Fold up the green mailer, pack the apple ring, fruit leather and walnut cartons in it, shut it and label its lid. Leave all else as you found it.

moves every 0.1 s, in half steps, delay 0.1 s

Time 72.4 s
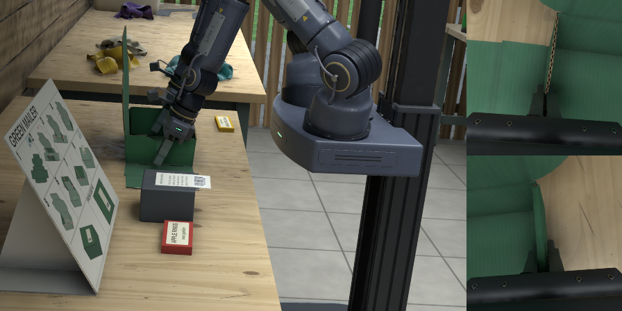C518 R458657767456590493492504600010e503529763 L465660706461592496489499599003e516533715

hold
R501496498490498500507
R502502497493500500500
R502508497498500499500
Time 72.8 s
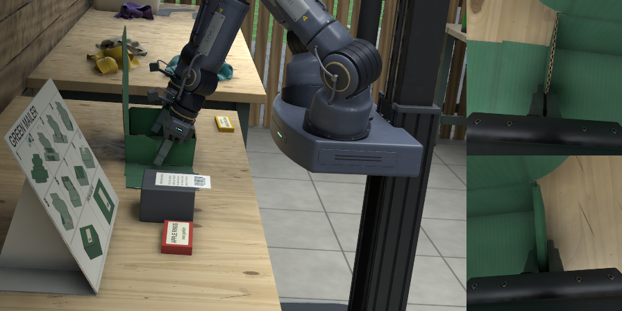C518 R458657767456590493492503600010e503529762 L465660706461592496489499599003e516533715

R504516498501502498500
R504524498507502500500 L504516495500500500500
R504528498
R504532498501502498507
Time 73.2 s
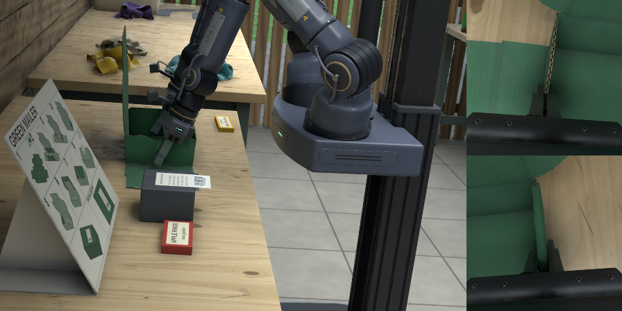C518 R458658767457590496492500600009e503530759 L465660706461592496489499599003e515533715

R502530497
hold
hold
R500524497501500506516
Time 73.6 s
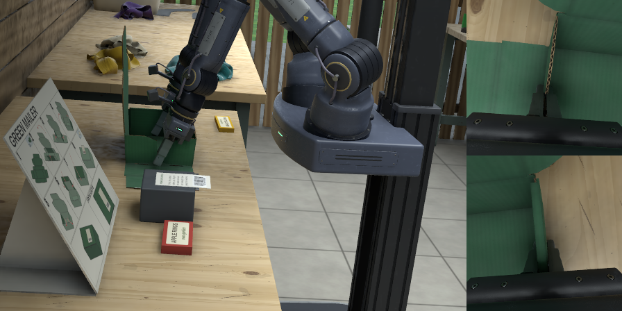C518 R458659767458591497492500600010e502531760 L465660706461592496489499599003e515533715

hold
R498524499502502507500
R499524502505502506500
R498524503510504507500
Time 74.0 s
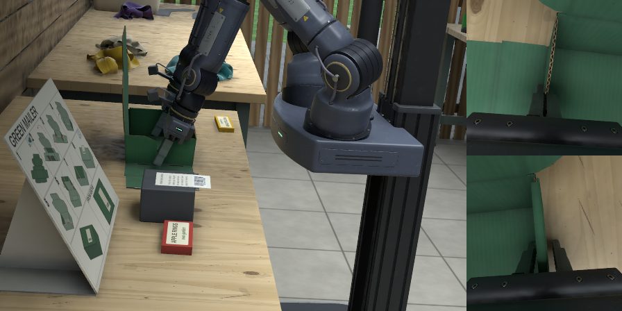C518 R459659767458591497492499600026e502531759 L465660706461592496489499599003e515533714

R498524506511504508500
R498522506513504510500
hold
hold
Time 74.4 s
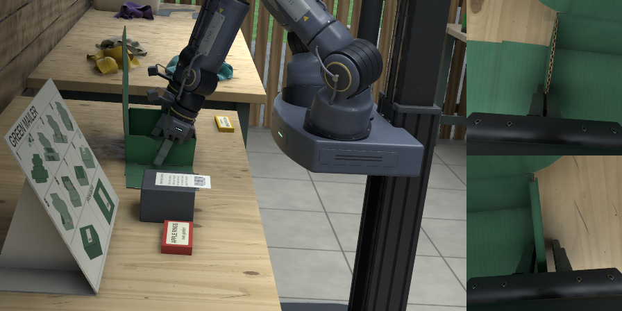C518 R459659769458591505494491599026e504532753 L465660706461592496489499599003e515533714

hold
L504512495500500500523
R498522499 L508500496500500500525
L521464498
L537422500500500500529
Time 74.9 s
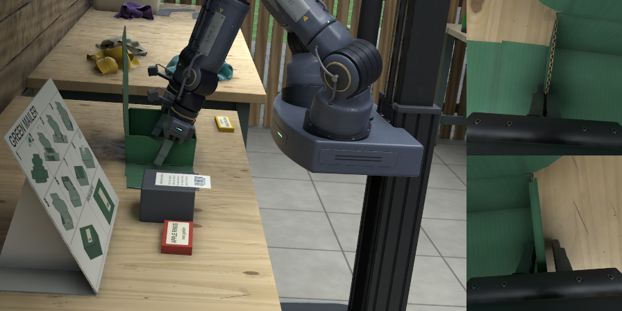C518 R459659769458591505494491599026e505532752 L466660706461592496488500599003e516533715

L546394502502502497500
L542404491503502492529
L522436467506502482500
L503468442509504472500e489480337
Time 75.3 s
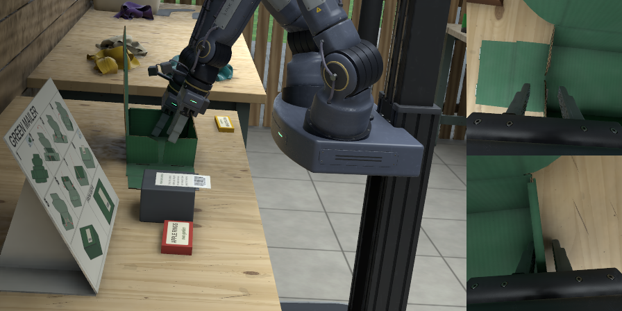C518 R458659769458591505494491599026e505532751 L474640705464593497489499599050e529518705

R498522499502502507500 L488490422510506463517e470510339
L486502412514506458500e464532357
L486522408513506460506e457548386
L492550414509504474500
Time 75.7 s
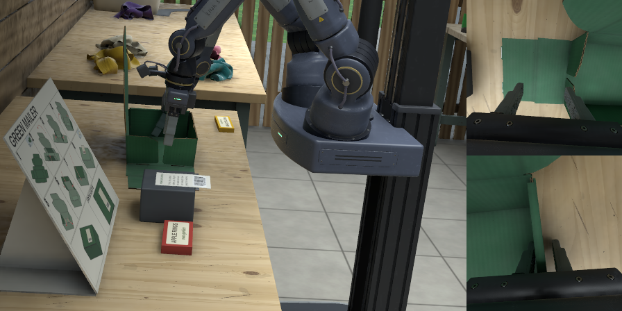C518 R458659769458591506494491599026e505532751 L471639688490599505491494599070e524518674

L500568430504502488500
L505562449501500496500
L503542470
L502522484
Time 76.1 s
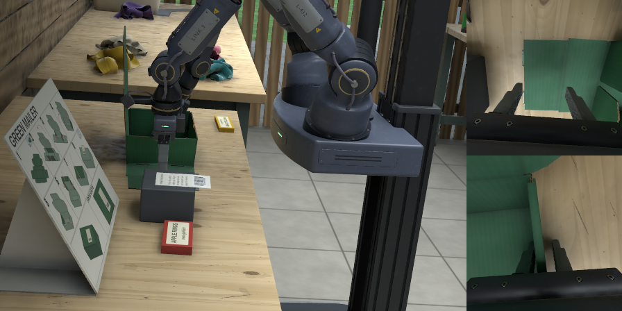C518 R458659769458591506494491599026e505532751 L471651675500600508492492599070e516528662

hold
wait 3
L500500503
hold
L499500502
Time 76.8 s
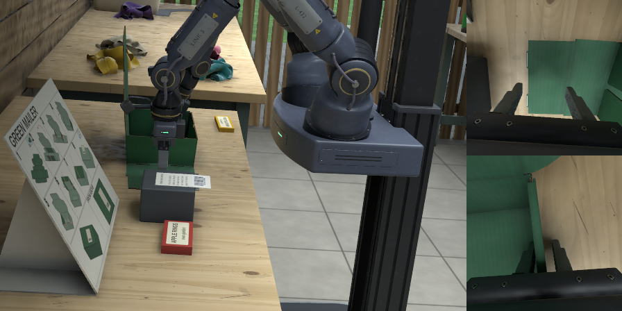C518 R458659769458591506494491599026e505532751 L471653673500600507492493599070e514530661

L499500502
hold
hold
L509522502500496500500
L516544502500494500500
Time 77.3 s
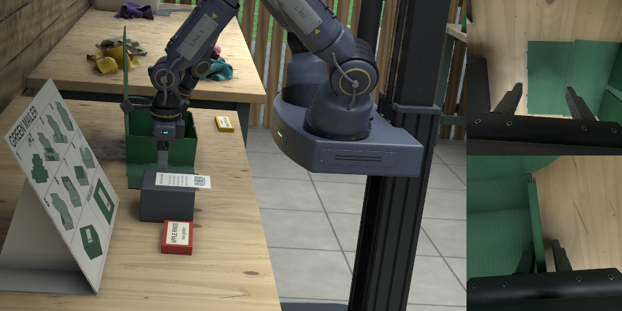C518 R458659769458591506494491599026e505532751 L471653674500600507492493599070e514530661

L513542502
L504522501
L500508500
L502504501
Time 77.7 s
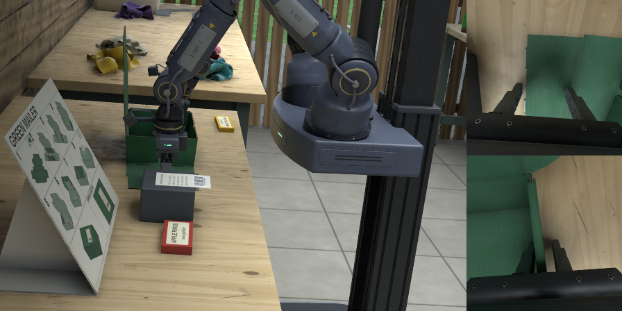C518 R458659769458591506494491599026e505532751 L473660674499600507490492599070e511534661

L500502507
L499502514
L499502522
L498500519
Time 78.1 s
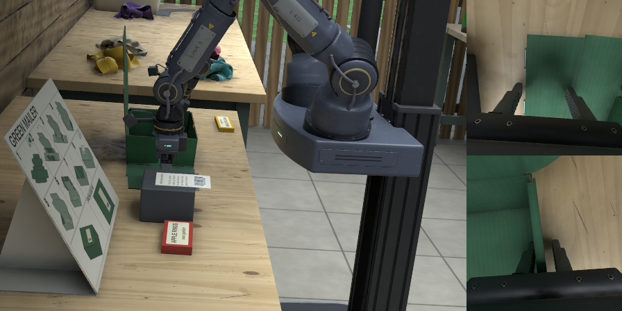C518 R458659769458591506494491599026e505532751 L473661674499600507489493599071e510534663

L499488514
L500474517
L499458522
L499450529
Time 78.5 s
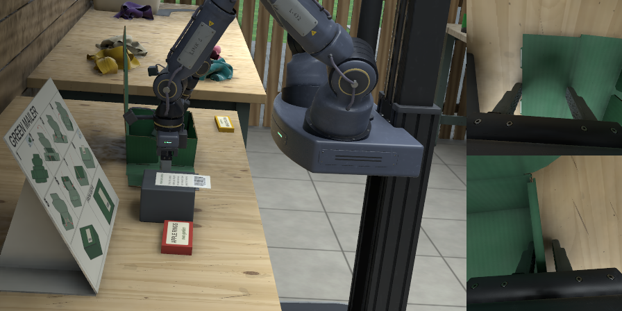C518 R458659769458591506494491599026e505532751 L472659675499600506489494599072e511532664

L497450540
L495454546
L495460554
L495470551
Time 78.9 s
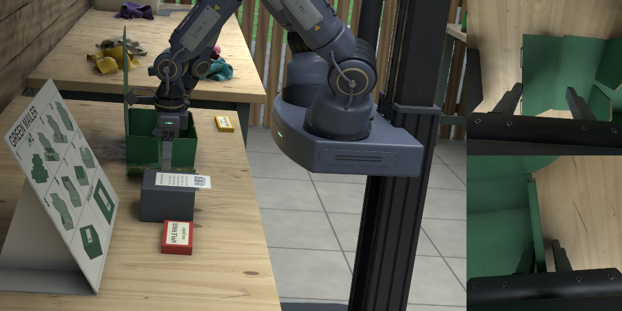C518 R458659769458591506494491599026e505532751 L472648680500600505489495599072e516526667

L500494510
L506522462
L509546442
L507558450
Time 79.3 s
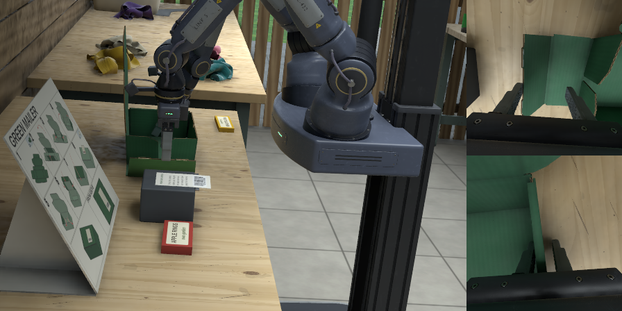C518 R458659769458591506494491599026e505532751 L472646681499600506489494599070e517525667

L505560474
L501550496
L498524516
L497498525
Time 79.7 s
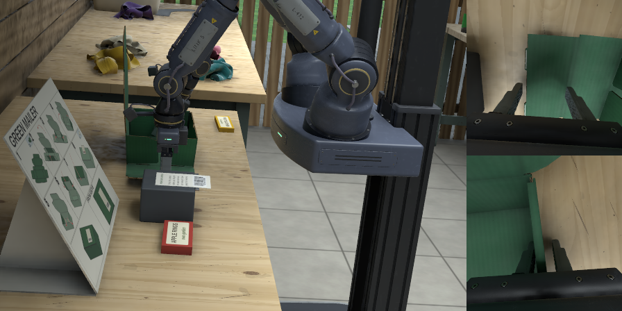C518 R458659769458591506494491599026e505532751 L473658675500600508490492599070e512532662

L496468532502500501500
L497452538504500501496
L497448545507500500500
L497458545509500502500
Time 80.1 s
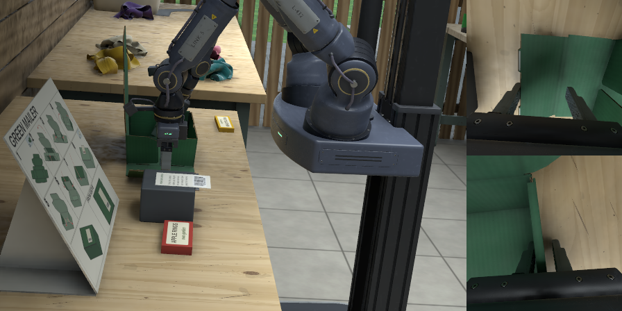C518 R458659769458591506494491599026e505532751 L472653679499600508489492599071e513529665

L497472540502500501496
L497484530493500500500
L499494514485500496496
L501498498484500498500
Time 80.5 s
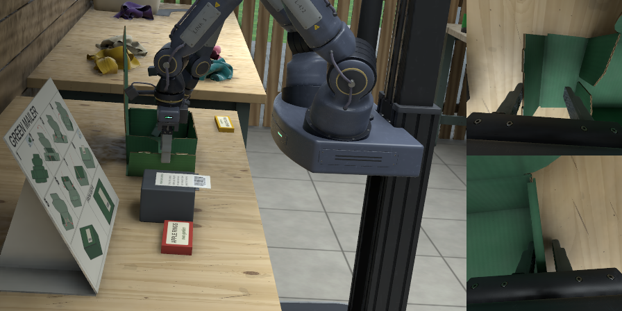C518 R458659769458591506494491599026e505532751 L471647686499600509489491599064e516525669

L502500494488500499496
hold
L502500501500500500496
hold
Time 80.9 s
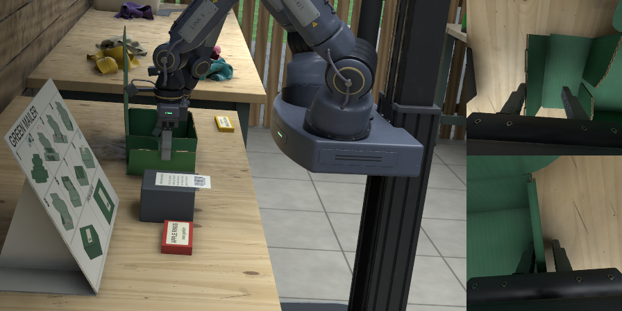C518 R458659769458591506494491599026e505532751 L471647686500600500489500599057e515525674

L500500503500500500496
hold
L500500503500500500496
hold
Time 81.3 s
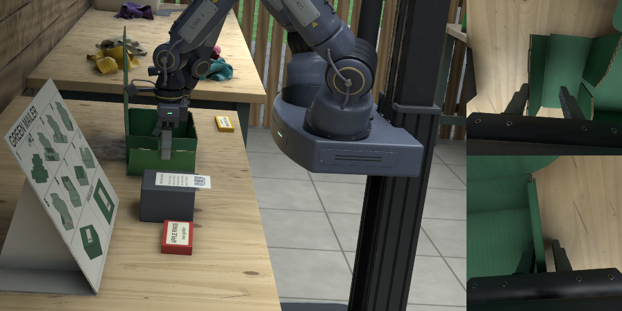C518 R458659769458591506494491599026e505532751 L471647686500600500489500599049e515525674

L502500501500500500496
hold
L502500501500500500496
hold
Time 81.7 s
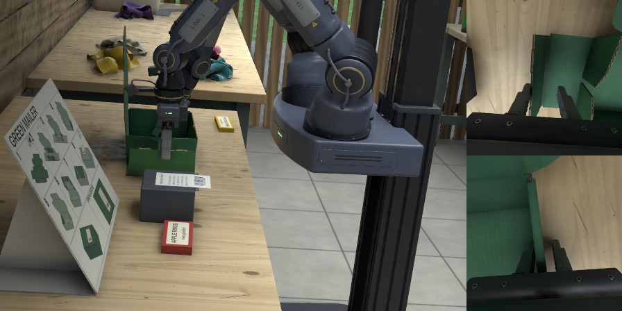C518 R458659769458591506494491599026e505532751 L471647686500600500489500599042e516525674

L500500503500500500496
hold
L500500503500500500496
hold
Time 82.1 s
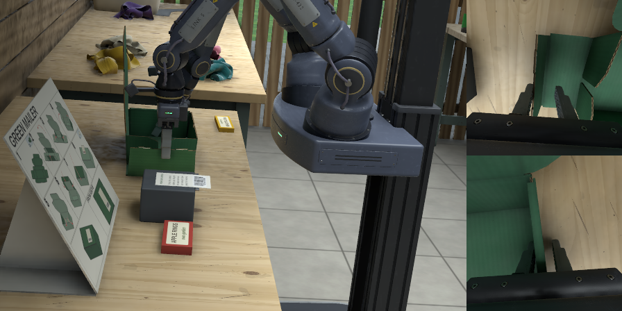C518 R458659769458591506494491599026e505532751 L471647686500600500489500599034e516525674

L502500501500500500496
hold
L500500500500500500496
hold
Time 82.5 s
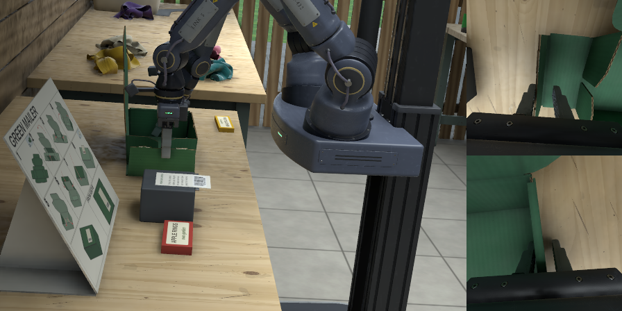C518 R458659769458591506494491599026e505532751 L472647686500600500489500599027e516525674

L500500503502500501496
hold
L500500503500500500496
hold
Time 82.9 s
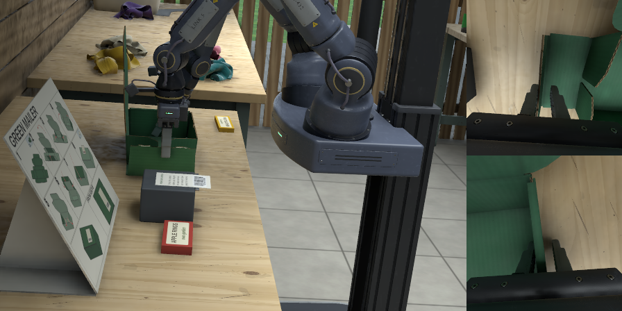C518 R458659769458591506494491599026e505532751 L471647686500600501489499599019e516525674

L500500500500500500496
hold
L500500503500500500497
L500500503
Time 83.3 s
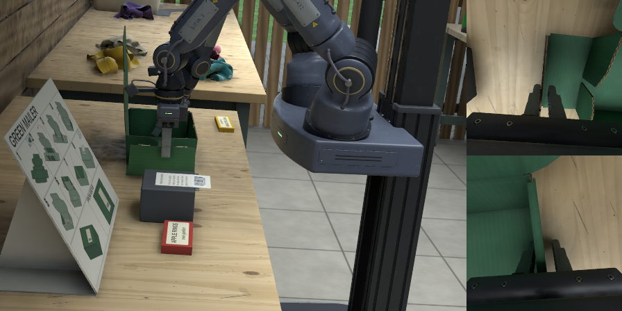C518 R458659769458591506494491599026e505532751 L471647685500600500489500599012e516525674

L500500503500500500497
hold
hold
hold
L500498503500500500497
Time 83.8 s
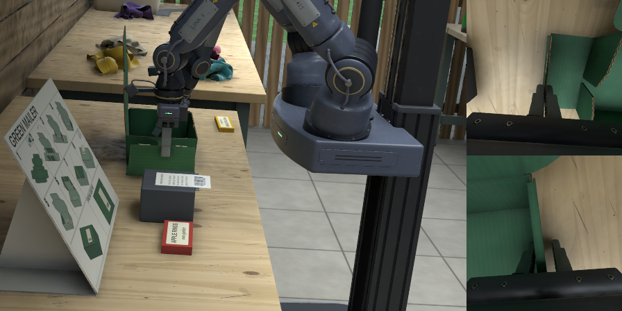C518 R458659769458591506494491599026e505532751 L471647685500600500489500599003e515525674

hold
hold
L499500504502500501505
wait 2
L500480507502500501490
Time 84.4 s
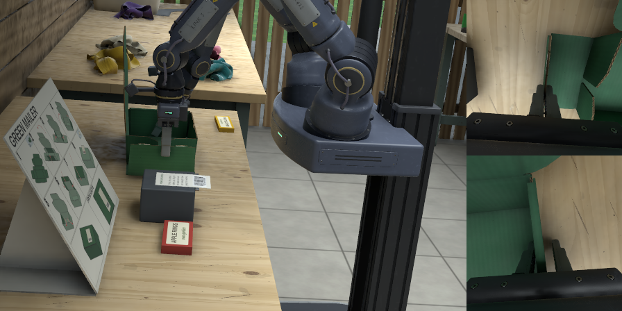C518 R458659769458591506494491599026e505532751 L471647685500600499489501599002e516525675

L500460513
L499448522
L497448530
L496448542
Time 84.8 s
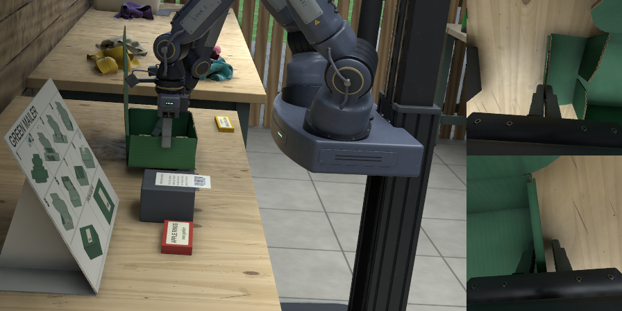C518 R458659769458591506494491599026e505532751 L471640687500600499489501599002e519521675

L495452551
L494462558
L494470562
L494482562
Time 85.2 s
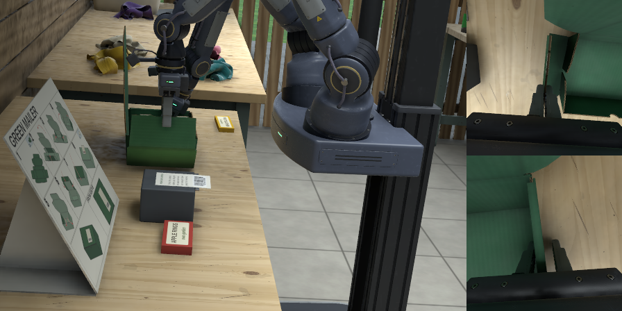C518 R458659769458591506494491599026e505532751 L470630695500600498489502599002e524518678

L494492555504500501532
L496500539
L499500514
L502478481
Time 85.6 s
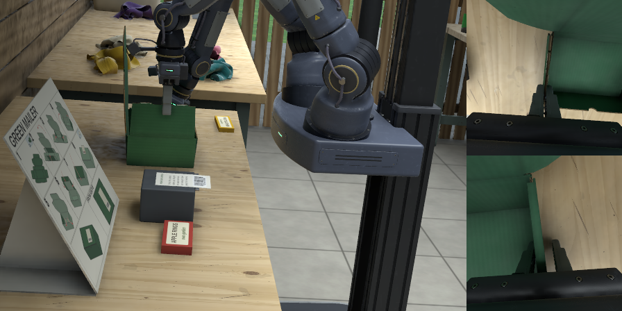C518 R458659769458591506494491599026e505532751 L469627705500600499489501599002e524517683

L504454448502500501518
L508462419502500501500
L512492404502500501497
L511510394
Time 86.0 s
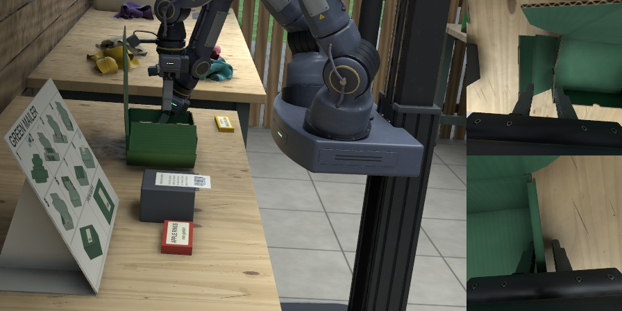C518 R458659769458591506494491599026e505532751 L470621696500600500490500599034e528514676

L511518398500500500496
L511536411
L508558432
L507584460498500499500
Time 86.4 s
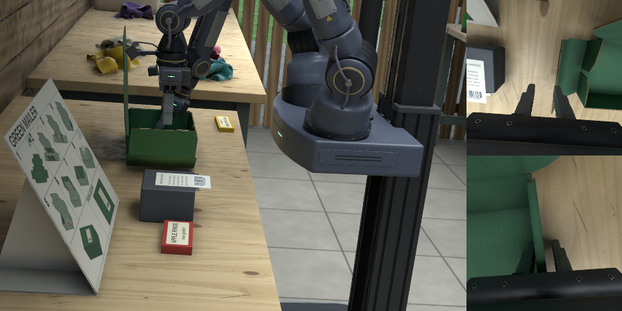C518 R458659769458591506494491599026e505532751 L472625675499600501490499599030e530515666

L503588492498500499516
L497550528
L494498555499500502530
L491462573
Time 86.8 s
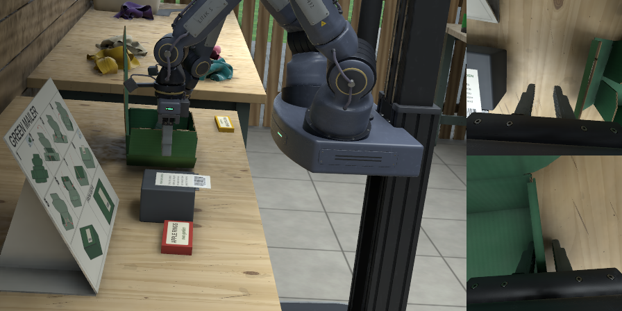C518 R458659769458591506494491599026e505532751 L473640671501600500490500599030e521521666

L492454578
L491456583
L492466581
L492484581
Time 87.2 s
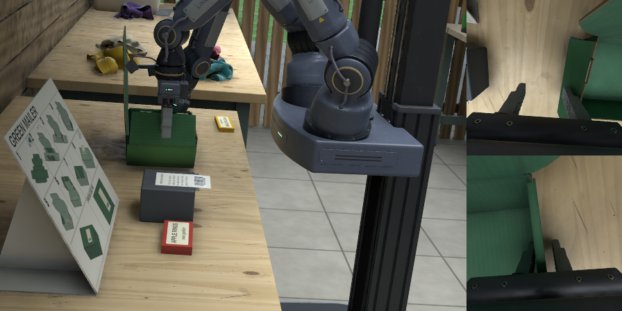C518 R458659769458591506494491599026e505532751 L471633688500600500489500599060e524518674

L490502580
L490522570500500507500
L488538556500500517500
L487548540499500524500
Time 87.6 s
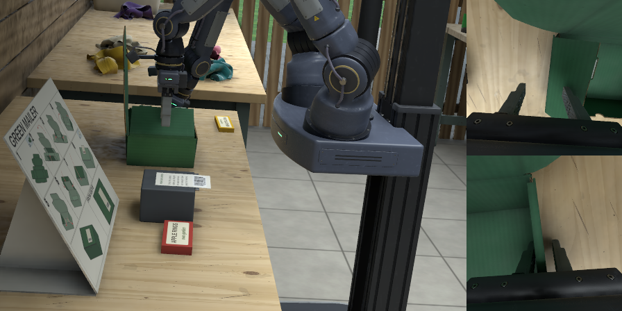C518 R458659769458591506494491599026e505532751 L469632703498600499489500599060e522519683

L487550525496500529500
L487552510496500532500
L488554503497500535497
L489554494496500532500
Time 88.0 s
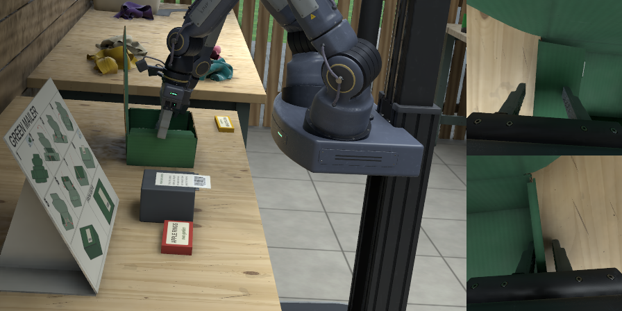C518 R458659769458591506494491599026e505532751 L466643710478598498489500599060e520521695

L492548491496500529500
L494528491497500518500
hold
L500502497499500502495
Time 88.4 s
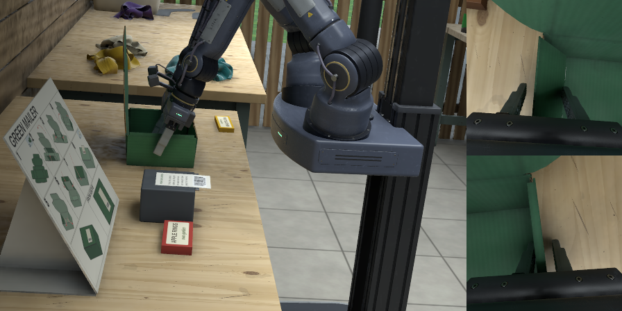C518 R458659769458591506494491599026e505532751 L464652708460591496490499599057e520527713

L499516494500500503500
L500530490498500506460
L499530492499500504460e482526517
L500518493502500501461
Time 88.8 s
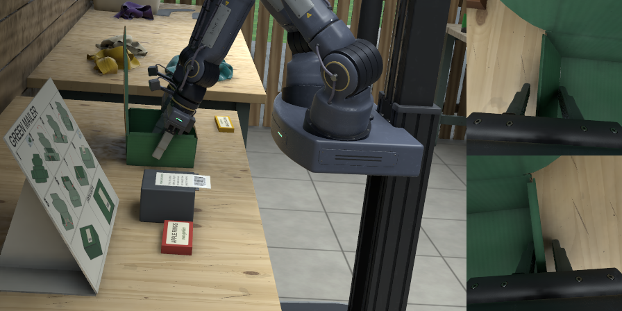C518 R458659769458591506494491599026e505532751 L464655708457590497490499599039e519530716

L500510493504500501500
L501504498509502502500
L500500503510504503500
L500500503513504502500
